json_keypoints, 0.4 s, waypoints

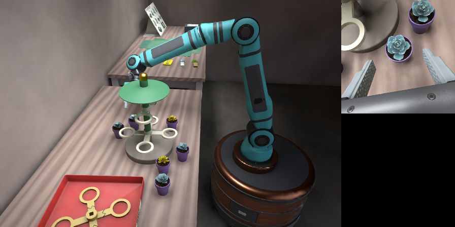R 740 -120 110, 19 64 -74, 96 -28 0, 77. Base. Camera 779 913 747, -18 -81 -56, -97 22 -1
{"arm": {"points": [717.4, -197.3, 198.6, 693.2, -106.3, 109.7, 786.6, -133.9, 109.4]}, "base": [0.0, 0.0, 0.000]}

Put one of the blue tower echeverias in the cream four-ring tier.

{"arm": {"points": [729.8, -157.8, 152.9, 705.4, -66.7, 64.1, 798.9, -94.3, 63.7]}}
